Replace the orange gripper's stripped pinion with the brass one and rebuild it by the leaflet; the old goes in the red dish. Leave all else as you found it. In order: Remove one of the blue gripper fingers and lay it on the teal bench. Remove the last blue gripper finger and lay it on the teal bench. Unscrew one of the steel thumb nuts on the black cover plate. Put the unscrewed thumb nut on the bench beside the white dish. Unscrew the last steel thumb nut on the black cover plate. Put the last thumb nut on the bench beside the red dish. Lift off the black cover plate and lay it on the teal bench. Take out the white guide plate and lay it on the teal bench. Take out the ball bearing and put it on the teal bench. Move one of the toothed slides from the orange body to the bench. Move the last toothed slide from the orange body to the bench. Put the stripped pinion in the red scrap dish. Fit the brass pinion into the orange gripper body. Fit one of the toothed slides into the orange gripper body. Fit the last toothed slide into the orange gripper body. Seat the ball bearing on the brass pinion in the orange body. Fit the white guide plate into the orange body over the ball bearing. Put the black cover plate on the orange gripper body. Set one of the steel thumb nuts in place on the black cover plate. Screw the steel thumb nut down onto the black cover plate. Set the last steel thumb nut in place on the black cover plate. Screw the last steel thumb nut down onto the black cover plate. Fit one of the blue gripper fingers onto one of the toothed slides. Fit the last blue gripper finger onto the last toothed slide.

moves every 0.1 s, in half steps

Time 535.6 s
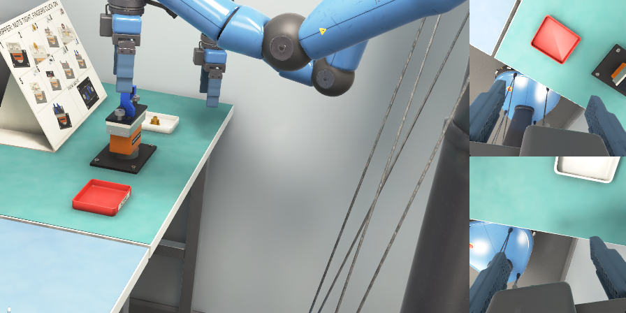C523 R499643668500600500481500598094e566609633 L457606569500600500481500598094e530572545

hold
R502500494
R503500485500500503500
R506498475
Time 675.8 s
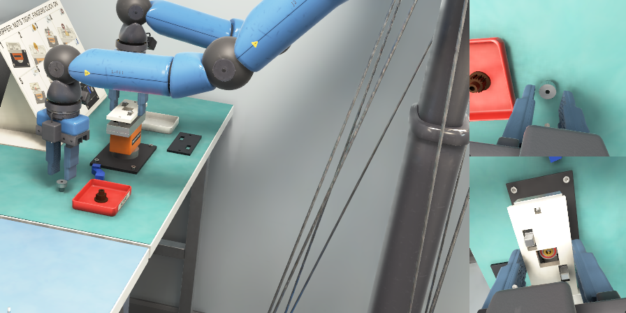C523 R454643629500600500402500518054e531594649 L428662579500600500409500542031e506590565

R501502498
R499502502
R500500503
R500502503
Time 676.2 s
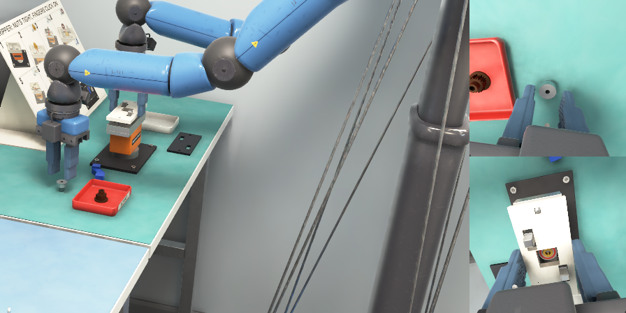C523 R454643629500600500402500518054e531593649 L428662579500600500409500542031e506590565

R502506501
R502508501
R500508500
R500508500
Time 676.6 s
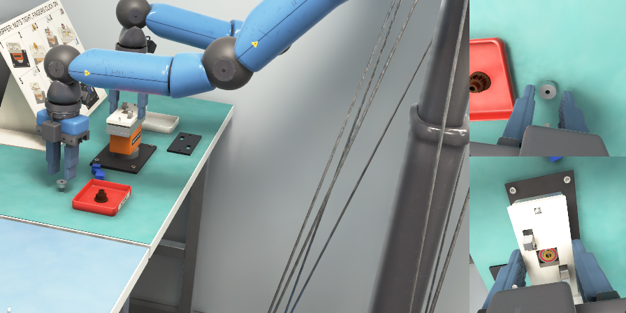C523 R454645629500600500402500518054e531594649 L428662579500600500409500542031e506590565

R500506500
hold
hold
R501500498500500500515
hold
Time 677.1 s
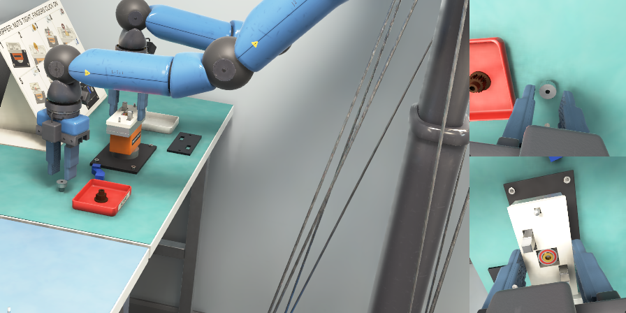C523 R454646629500600500402500518054e531594649 L428662579500600500409500542031e506590565

hold
hold
R500500500
hold
hold
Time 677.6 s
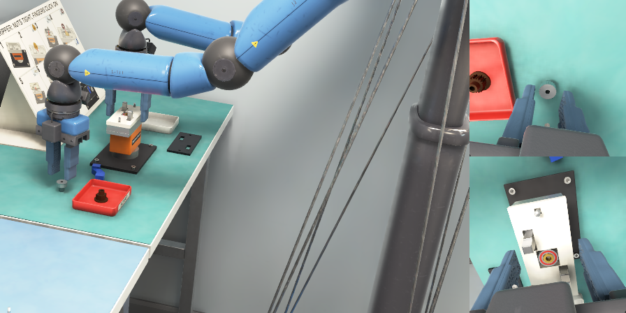C523 R454646629500600500402500518069e531594649 L428662579500600500409500542031e506590565

R500492500
R503482502
R512464511
R527450521
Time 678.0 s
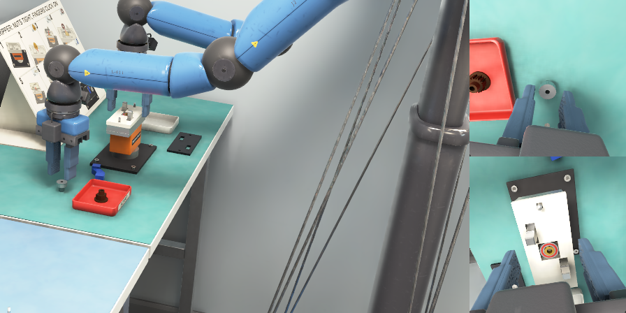C523 R455642630500600500402500518069e532594649 L428662579500600500409500542031e506590565

R547454540
R568470557500500503500
R577492564499500504500
R579512565499500504500
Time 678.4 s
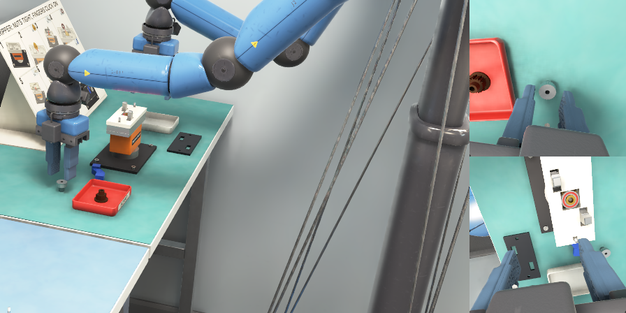C523 R468635641497600500402497518069e544602655 L428662579500600500409500542031e506590565

R574536561501500498500
R568556557501500491500
R556572546
R544584535
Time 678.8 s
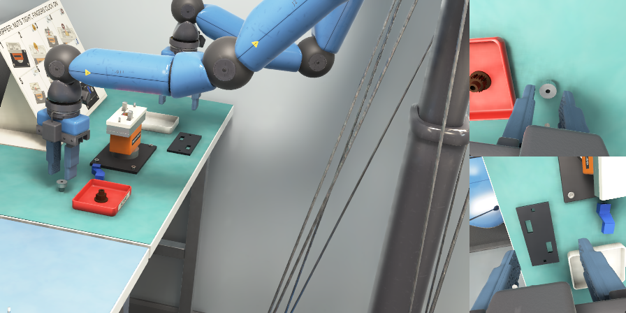C523 R481644653500600500402500518069e560607660 L429662579500600500409500542031e506590565

R530586523
R519580515
R510558507
R503536502
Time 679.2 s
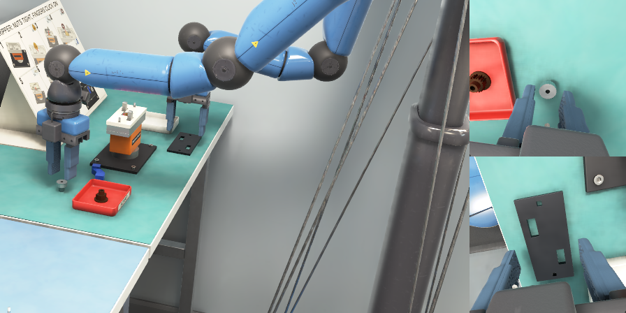C523 R487662658500600500402501518069e566608661 L429662579500600500409500542031e506590565

R500516500
R500504500
hold
hold
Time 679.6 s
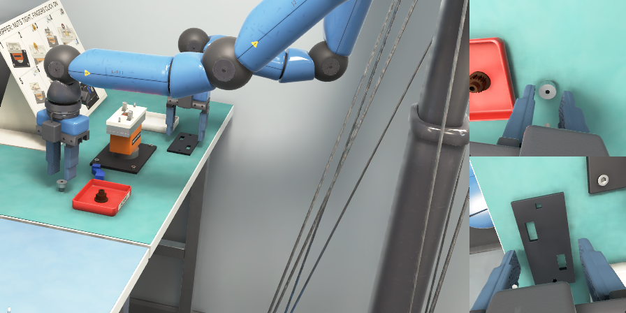C523 R487665658500600500402500518069e567609661 L428662579500600500409500542031e506590565

R502512501
R502524501
R500522500
R500516500
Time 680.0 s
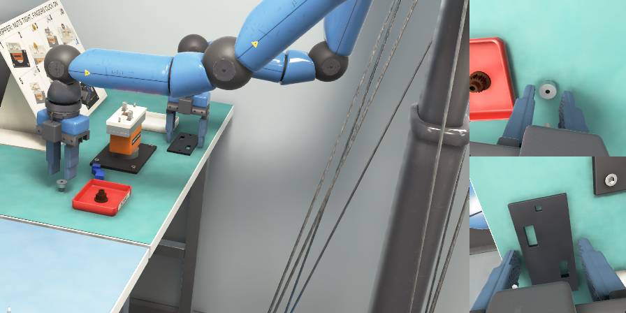C523 R487670658500600500402500518069e567609661 L428662579500600500409500542031e506590565

R500508500
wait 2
R500498500500500500460
R500500500500500500460
R500500500500500500460
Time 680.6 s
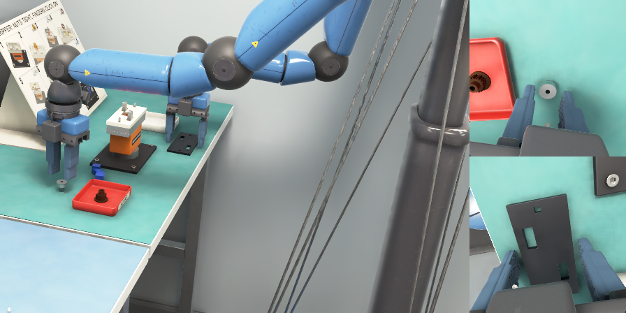C523 R487670658500600500402500518069e567609661 L428662579500600500409500542031e506590565

hold
hold
R500500500500500500460
R500498500500500500490
R500498500500500500490
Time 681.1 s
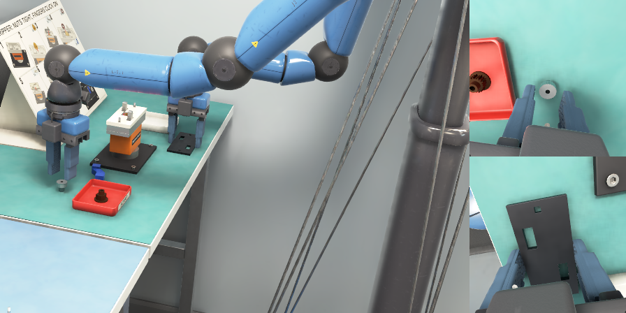C523 R487670658500600500402500518057e567609661 L429662579500600500409500542031e506590565

R500496500500500500490
R500492500
R501476498
R500454497
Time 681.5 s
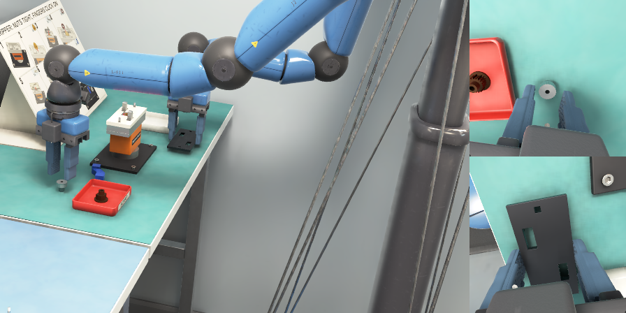C523 R487667658500600500402500518057e567609661 L428662579500600500409500542031e506590565

R491430491
R481412485
R469408474
R456414465
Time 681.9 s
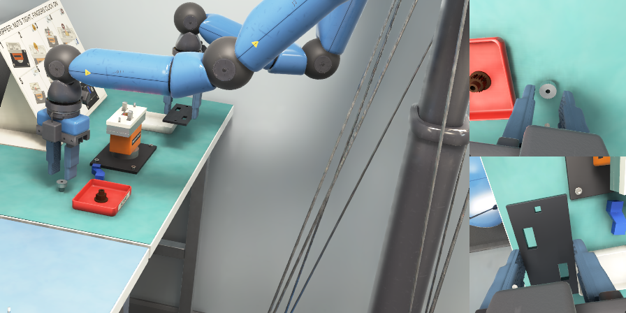C523 R482648653500600500402500518057e561607660 L429662579500600500409500542031e506590565

R446424455499500502500
R437436447499500504500
R429450441
R426466439500500497500
